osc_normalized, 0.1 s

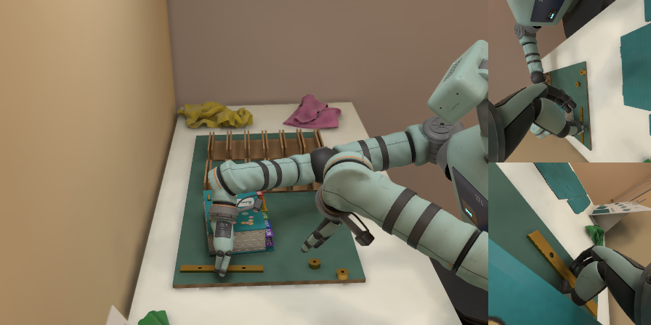R 716 -21 10, 14 -2 -99, 17 99 0, 12, tips 14 23 90, 14 57 91, 5 36 62. L 567 185 201, 54 -16 -82, 56 79 22, 26, tips 13 -20 105, 20 -59 105, 6 -59 105. Base. Camera 778 1057 800, -10 -89 -44, -99 12 -3

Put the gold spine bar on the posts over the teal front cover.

[0.000, 0.000, 0.000, 0.000, 0.000, 0.000, 0.82, -0.001, 0.014, 0.000, 0.001, -0.006, -0.001, 0.000, 0.000, 0.000, 0.000, 0.000, 0.000, 0.000, 0.000, 0.000, 0.34, 0.000, 0.000, 0.000, 0.000, 0.000, 0.000, 0.000, 0.000, 0.000, 0.000, 0.000, 0.000]
